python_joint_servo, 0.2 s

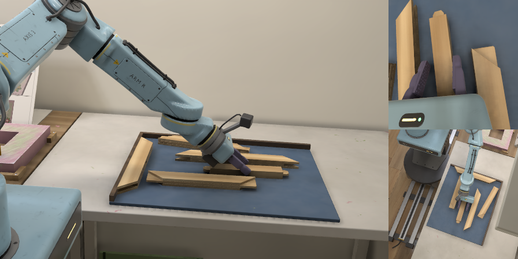R joints -90 73 -51 98 -14 2 -91, 492 456 30, 77 3 -64, 4 -100 0, 43. Torso joints 541. Camera 393 -577 483, -2 94 -33, 100 4 5
arm.servo_j([-1.570, 1.270, -0.891, 1.706, -0.248, 0.026, -1.592])
arm.gripper.move(0.043)
torso.move(0.541)

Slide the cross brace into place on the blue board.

arm.servo_j([-1.570, 1.291, -0.895, 1.686, -0.244, 0.041, -1.586])
